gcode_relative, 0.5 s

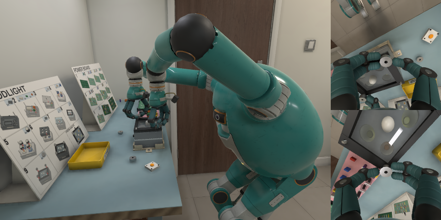R 512 -59 89, 1 0 -100, 76 65 1, 23, tips 0 -21 130, 12 18 130, -12 18 130. L 420 70 89, -1 0 -100, 50 86 0, 22, tips 0 21 130, 12 -18 130, -12 -18 130. Base. Camera 437 776 365, -6 -96 -28, -100 7 -3

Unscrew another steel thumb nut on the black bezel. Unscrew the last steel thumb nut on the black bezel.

T1 G91 G1 X0.2 Y0.0 Z0.3 A0.2 B0.2 C-63.1 S25.0
T1 M100 (index) 0.0 1.0 0.1
T1 M100 (middle) 0.0 1.1 1.0
T2 G91 G1 X0.6 Y0.1 Z0.0 A-0.3 B-0.3 C-61.8 S25.0
T2 M100 (middle) 0.0 -1.0 0.1
